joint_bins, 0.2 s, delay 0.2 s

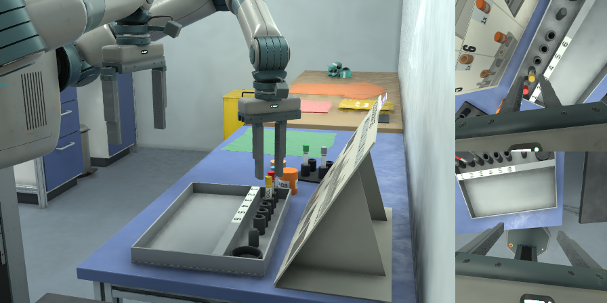R joints 104 13 -79 114 -72 98 -77, 441 25 229, 0 0 -100, 0 -100 0, 128. L joints -57 146 44 101 115 -62 10, 617 250 104, 0 0 -100, -63 -77 0, 36. Torso joints 611. Base. Camera 1104 -783 472, -48 84 -27, 87 49 -1

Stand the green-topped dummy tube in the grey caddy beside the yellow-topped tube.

128 128 128 128 128 128 128 255 133 112 122 126 125 122 112 72 128 128 128 128
